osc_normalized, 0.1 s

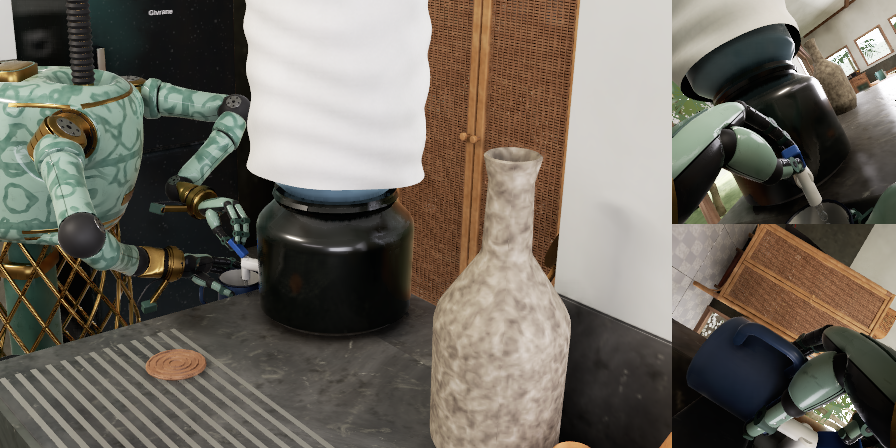R 366 -103 -2, 94 -6 -34, 7 100 3, 73, tips 13 -7 104, 18 79 106, 4 80 106. L 367 -118 87, 45 -59 -68, -71 23 -67, 7, tips 12 -30 104, 17 -50 105, 4 -51 105. Camera 785 -1769 735, -13 93 -34, 99 14 1

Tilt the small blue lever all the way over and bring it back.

[0.000, 0.000, 0.000, 0.000, 0.000, 0.000, -0.43, 0.000, 0.000, 0.000, 0.000, 0.000, 0.000, 0.000, 0.000, 0.000, -0.011, 0.001, -0.015, -0.024, -0.076, 0.001, 1.00, 0.000, 0.000, 0.000, 0.000, 0.000, 0.000, 0.000, 0.000, 0.000]
